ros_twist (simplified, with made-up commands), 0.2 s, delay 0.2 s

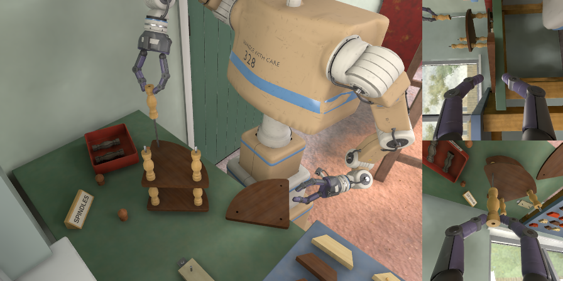R 419 -109 363, 35 24 -90, -53 85 2, 18, tips 0 -17 145, 0 18 146. L 86 222 6, 95 -31 1, 0 0 -100, 34, tips 0 26 146, 0 -25 147. Base. Camera 687 590 802, -42 -62 -66, -83 56 0

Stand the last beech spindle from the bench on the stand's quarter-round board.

right_twist: {linear: {x: -0.001, y: 0.002, z: -0.131}, angular: {x: 0.00, y: 0.00, z: 0.00}}
right_gripper: {position: 0.003}
right_thumb: {thumb_x: 0.000, thumb_y: 0.000, thumb_z: 0.000}
right_index: {index_x: 0.000, index_y: 0.000, index_z: 0.000}
left_twist: {linear: {x: 0.000, y: 0.000, z: 0.000}, angular: {x: 0.00, y: 0.00, z: 0.00}}
left_gripper: {position: 0.034}
left_thumb: {thumb_x: 0.000, thumb_y: 0.000, thumb_z: 0.000}
left_index: {index_x: 0.000, index_y: 0.000, index_z: 0.000}
cmd_vel: {linear: {x: 0.000, y: 0.000}, angular: {z: 0.00}}
